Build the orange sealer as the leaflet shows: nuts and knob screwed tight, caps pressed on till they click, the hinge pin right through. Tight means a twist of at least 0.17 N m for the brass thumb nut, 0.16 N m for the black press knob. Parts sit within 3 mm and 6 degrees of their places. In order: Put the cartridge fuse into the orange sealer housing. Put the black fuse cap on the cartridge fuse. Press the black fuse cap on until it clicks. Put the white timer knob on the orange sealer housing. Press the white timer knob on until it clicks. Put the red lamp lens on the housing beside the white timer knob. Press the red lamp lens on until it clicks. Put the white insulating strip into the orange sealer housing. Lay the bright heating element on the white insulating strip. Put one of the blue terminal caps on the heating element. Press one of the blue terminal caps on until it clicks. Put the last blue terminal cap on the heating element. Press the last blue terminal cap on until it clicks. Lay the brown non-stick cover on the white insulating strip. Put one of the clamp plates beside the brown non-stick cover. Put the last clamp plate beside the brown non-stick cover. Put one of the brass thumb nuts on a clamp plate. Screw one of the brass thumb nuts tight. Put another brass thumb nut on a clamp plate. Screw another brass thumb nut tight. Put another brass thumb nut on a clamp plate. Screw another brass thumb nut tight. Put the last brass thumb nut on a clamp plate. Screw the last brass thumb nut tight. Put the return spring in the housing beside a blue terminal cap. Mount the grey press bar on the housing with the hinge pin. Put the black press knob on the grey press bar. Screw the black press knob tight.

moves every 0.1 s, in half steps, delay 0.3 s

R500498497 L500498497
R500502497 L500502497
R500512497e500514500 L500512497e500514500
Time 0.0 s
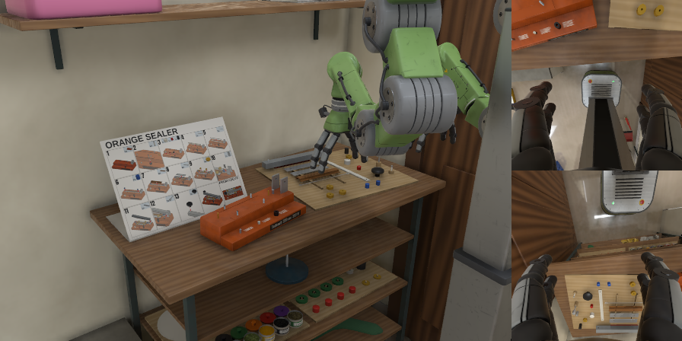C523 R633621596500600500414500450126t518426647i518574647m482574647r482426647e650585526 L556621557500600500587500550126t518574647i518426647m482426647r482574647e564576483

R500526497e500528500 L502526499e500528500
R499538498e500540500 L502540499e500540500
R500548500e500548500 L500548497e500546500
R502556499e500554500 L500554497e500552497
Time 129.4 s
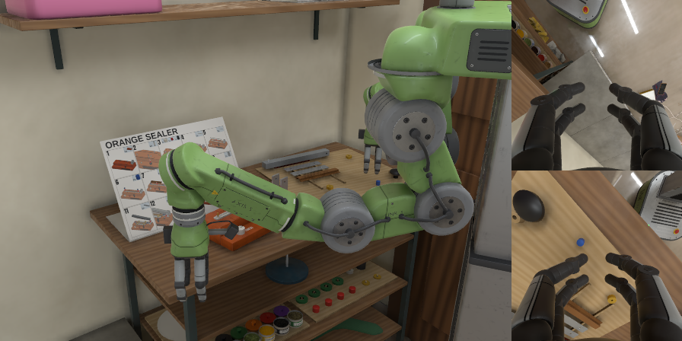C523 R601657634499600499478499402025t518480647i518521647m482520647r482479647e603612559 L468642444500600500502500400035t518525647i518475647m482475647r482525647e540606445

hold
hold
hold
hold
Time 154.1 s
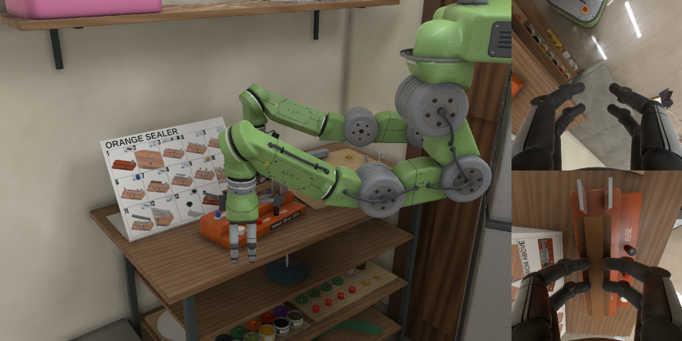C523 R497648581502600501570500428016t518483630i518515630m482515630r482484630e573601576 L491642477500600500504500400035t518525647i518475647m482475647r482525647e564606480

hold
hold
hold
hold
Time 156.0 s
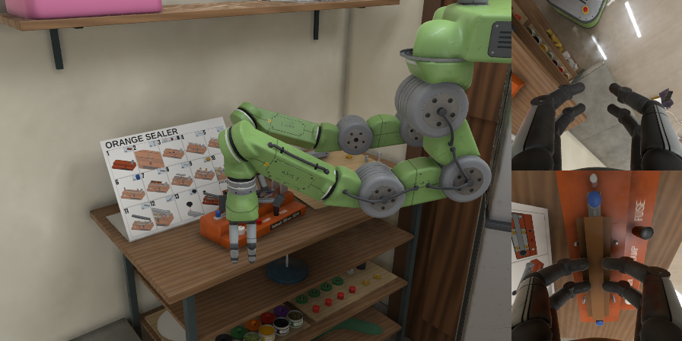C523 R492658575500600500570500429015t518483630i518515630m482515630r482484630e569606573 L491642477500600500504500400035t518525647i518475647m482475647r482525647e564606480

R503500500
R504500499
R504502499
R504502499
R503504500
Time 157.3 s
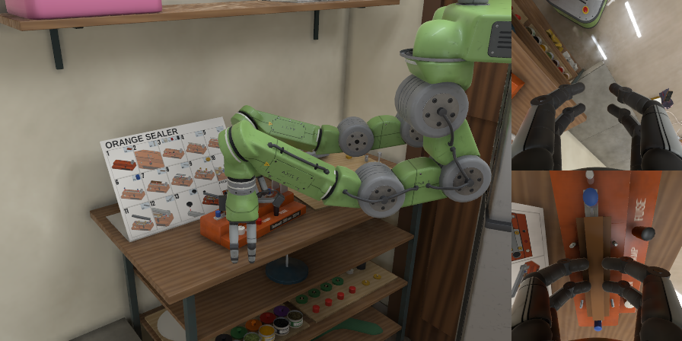C523 R493660575500600500570500429015t518483630i518515630m482515630r482484630e569608573 L491642477500600500504500400035t518525647i518475647m482475647r482525647e564606480

hold
R503498500
hold
hold
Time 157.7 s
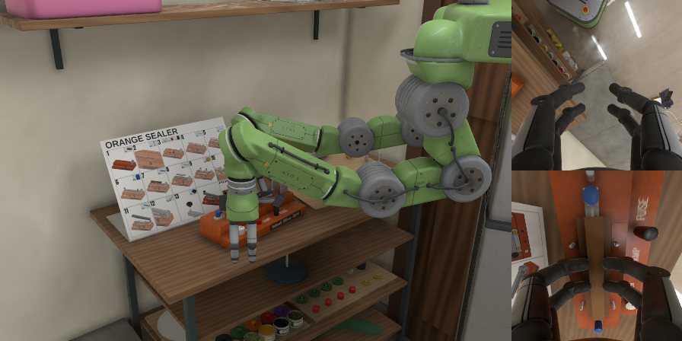C523 R492661575499600500570500429016t518483629i518515630m482515630r482484630e569608573 L491642477500600500504500400035t518525647i518475647m482475647r482525647e564606480

hold
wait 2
R504492502
R504484502
R502480503
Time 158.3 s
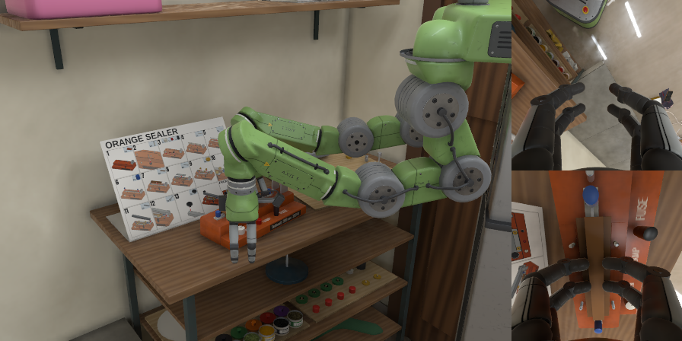C523 R492661575500600500570500429015t518483629i518515630m482515630r482484630e569608573 L491642477500600500504500400035t518525647i518475647m482475647r482525647e564606480

R503484500
R503490500
hold
hold
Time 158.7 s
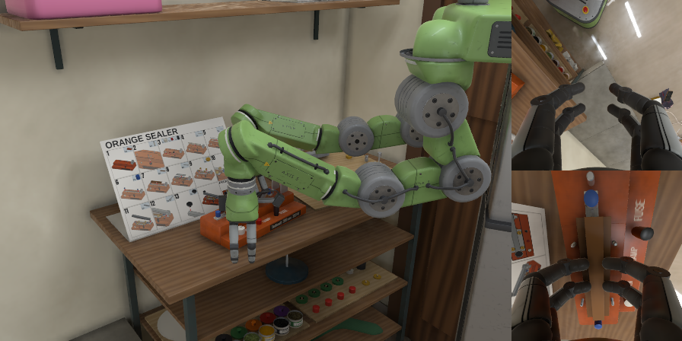C523 R493659575500600500570500429015t518483629i518515630m482515630r482484630e569607573 L491642477500600500504500400035t518525647i518475647m482475647r482525647e564606480

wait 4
R501500502
R500502503
R500504503
hold
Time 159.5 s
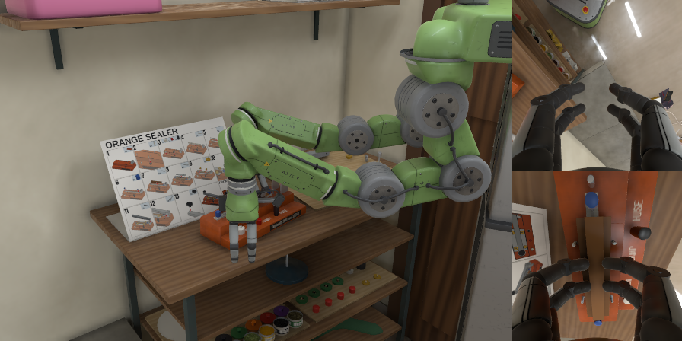C523 R493658575500600500570500429015t518483629i518515630m482515630r482484630e569607573 L491642477500600500504500400035t518525647i518475647m482475647r482525647e564606480

R503502500
R503504500
R503508500t500505498i500489494m500488493
R503508500
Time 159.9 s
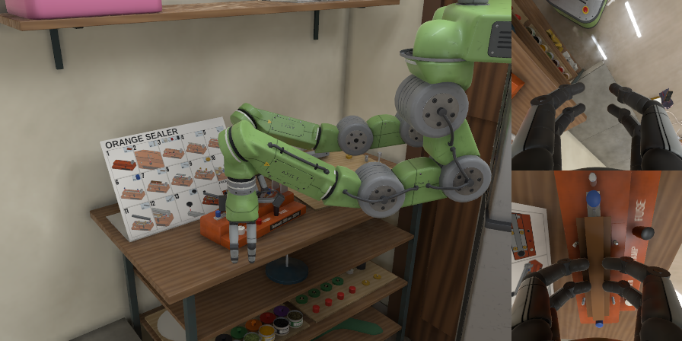C523 R492659575500600500570500429015t518483629i518515630m482515630r482484630e569607573 L491642477500600500504500400035t518525647i518475647m482475647r482525647e564606480

R503508500
R503508500
R503508500
R503506500
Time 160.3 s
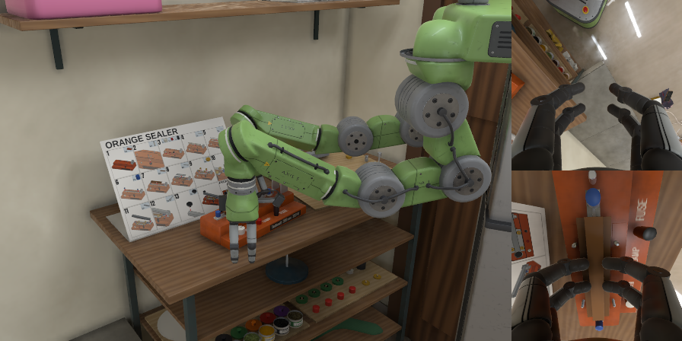C523 R492660575500600500570500429015t518483630i518515630m482515630r482484630e569608573 L491642477500600500504500400035t518525647i518475647m482475647r482525647e564606480

hold
hold
R503500500500498500500t500504498i500492496m500491495r500510495
Rt500501500i500497499m500497499r500504499
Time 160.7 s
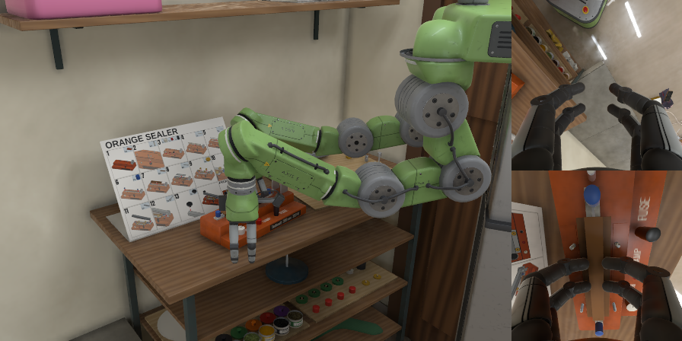C523 R492662575500600500570500428015t518483630i518515630m482515630r482484630e569608573 L491642477500600500504500400035t518525647i518475647m482475647r482525647e564606480

Rt500499500i500501500m500501500r500499500
Rt500498500
Rt500497500i500503500m500503500r500497500
Rt500497500i500503500m500503500r500497500
Rt500496500i500505500m500505500r500495500
Ri500505500m500504500
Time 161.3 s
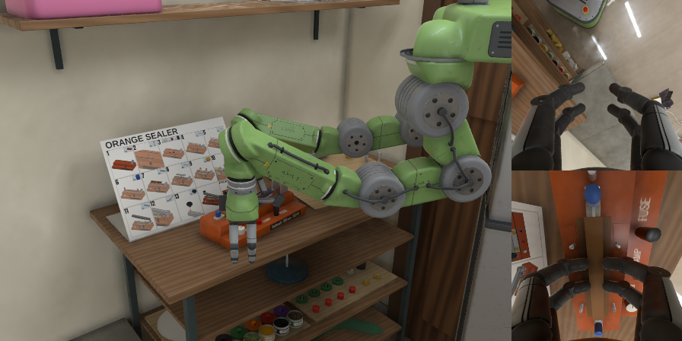C523 R492662575500600500571500429017t518482630i518515630m482515630r482483631e569608573 L491642477500600500504500400035t518525647i518475647m482475647r482525647e564606480

hold
Rm500502500r500499500
hold
R501498502
